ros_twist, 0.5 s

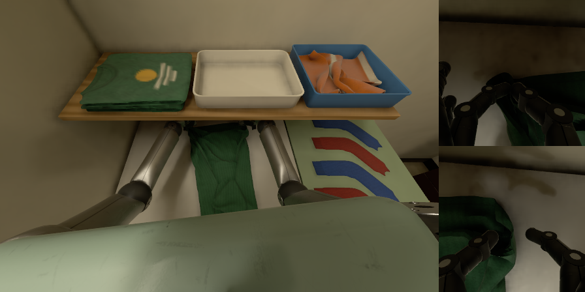R 673 -235 818, 46 -4 -89, 4 -100 6, 32, tips 0 -26 145, 23 102 129, 0 24 147, -23 102 129. L 708 108 816, 51 1 -86, -10 -99 -8, 0, tips 0 7 146, 23 -78 145, 0 -9 148, -23 -77 145. Base. Head -6 59. Camera 123 -8 1511, 51 -6 -86, -11 -99 0

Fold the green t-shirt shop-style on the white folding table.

right_twist: {linear: {x: 0.049, y: 0.042, z: 0.012}, angular: {x: 0.02, y: 0.02, z: 0.00}}
right_gripper: {position: 0.032}
right_thumb: {thumb_x: 0.000, thumb_y: 0.000, thumb_z: 0.000}
right_index: {index_x: 0.000, index_y: 0.000, index_z: 0.000}
right_middle: {middle_x: 0.000, middle_y: 0.000, middle_z: 0.000}
right_ring: {ring_x: 0.000, ring_y: 0.000, ring_z: 0.000}
left_twist: {linear: {x: 0.000, y: 0.001, z: -0.001}, angular: {x: 0.00, y: 0.00, z: 0.00}}
left_gripper: {position: 0.000}
left_thumb: {thumb_x: 0.000, thumb_y: 0.000, thumb_z: 0.000}
left_index: {index_x: 0.000, index_y: 0.000, index_z: 0.000}
left_middle: {middle_x: 0.000, middle_y: 0.000, middle_z: 0.000}
left_ring: {ring_x: 0.000, ring_y: 0.000, ring_z: 0.000}
cmd_vel: {linear: {x: 0.000, y: 0.000}, angular: {z: 0.000}}
head: {pan: 0.00, tilt: 0.00}
